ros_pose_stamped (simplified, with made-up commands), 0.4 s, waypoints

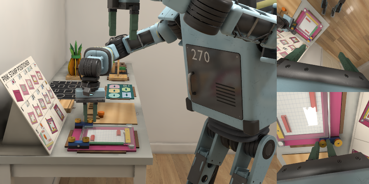R 401 -327 867, 0 0 -100, 93 -36 0, 23. L 430 -44 1228, 0 0 -100, 0 100 0, 110. Base. Camera 979 879 1325, -54 -81 -25, -84 55 4
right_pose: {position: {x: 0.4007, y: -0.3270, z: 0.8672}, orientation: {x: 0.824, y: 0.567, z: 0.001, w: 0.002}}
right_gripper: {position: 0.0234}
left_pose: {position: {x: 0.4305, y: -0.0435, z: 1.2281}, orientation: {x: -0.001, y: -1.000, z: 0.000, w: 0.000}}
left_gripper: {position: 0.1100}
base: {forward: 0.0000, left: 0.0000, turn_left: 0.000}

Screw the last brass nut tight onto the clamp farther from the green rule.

right_pose: {position: {x: 0.4002, y: -0.3261, z: 0.8672}, orientation: {x: 0.823, y: 0.569, z: 0.001, w: -0.002}}
right_gripper: {position: 0.0384}
left_pose: {position: {x: 0.4303, y: -0.0433, z: 1.2282}, orientation: {x: -0.001, y: -1.000, z: 0.000, w: 0.000}}
base: {forward: -0.0001, left: 0.0000, turn_left: 0.000}
